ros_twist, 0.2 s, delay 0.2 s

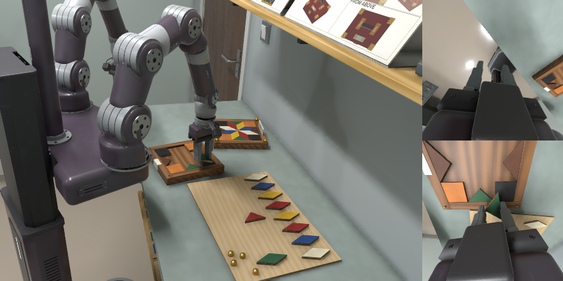R 391 -87 76, 1 0 -100, 100 -2 1, 34. L 325 370 159, 1 0 -100, 30 -95 1, 42. Base. Camera -314 -972 756, 56 67 -48, 79 -61 6

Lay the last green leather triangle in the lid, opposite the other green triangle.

right_twist: {linear: {x: 0.000, y: 0.090, z: 0.002}, angular: {x: 0.00, y: 0.02, z: 0.74}}
right_gripper: {position: 0.029}
left_twist: {linear: {x: 0.000, y: 0.002, z: -0.001}, angular: {x: 0.00, y: 0.00, z: 0.00}}
left_gripper: {position: 0.042}
cmd_vel: {linear: {x: 0.000, y: 0.000}, angular: {z: 0.00}}
